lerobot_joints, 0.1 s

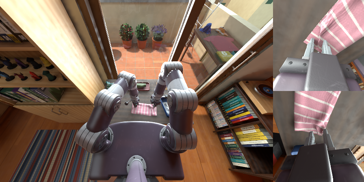R joints -3 48 29 102 5 1 -112, 382 -171 71, 0 0 -100, 94 35 0, 30. L joints -26 64 23 83 8 11 -49, 400 16 15, -3 -2 -100, -92 -39 3, 27. Torso joints 833. Base. Head 0 57. Camera 13 -1 895, 54 0 -84, 0 -100 0
{"right_j1.pos": -3.2, "right_j2.pos": 47.8, "right_j3.pos": 29.2, "right_j4.pos": 101.7, "right_j5.pos": 4.5, "right_j6.pos": 1.3, "right_j7.pos": -111.6, "right_grip.pos": 32, "left_j1.pos": -26.0, "left_j2.pos": 63.8, "left_j3.pos": 23.5, "left_j4.pos": 82.7, "left_j5.pos": 8.4, "left_j6.pos": 11.2, "left_j7.pos": -49.3, "left_grip.pos": 29, "t1.pos": 833.3, "forward.pos": 0.0, "left.pos": 0.0, "turn_left.pos": 0.0, "pan.pos": 0.0, "tilt.pos": 57.4}

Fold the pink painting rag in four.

{"right_j1.pos": -3.2, "right_j2.pos": 47.8, "right_j3.pos": 29.2, "right_j4.pos": 101.7, "right_j5.pos": 4.5, "right_j6.pos": 1.3, "right_j7.pos": -111.6, "right_grip.pos": 32, "left_j1.pos": -25.9, "left_j2.pos": 63.9, "left_j3.pos": 23.5, "left_j4.pos": 82.6, "left_j5.pos": 8.4, "left_j6.pos": 11.2, "left_j7.pos": -49.3, "left_grip.pos": 26, "t1.pos": 833.2, "forward.pos": 0.0, "left.pos": -0.1, "turn_left.pos": 0.0, "pan.pos": -0.1, "tilt.pos": 57.4}
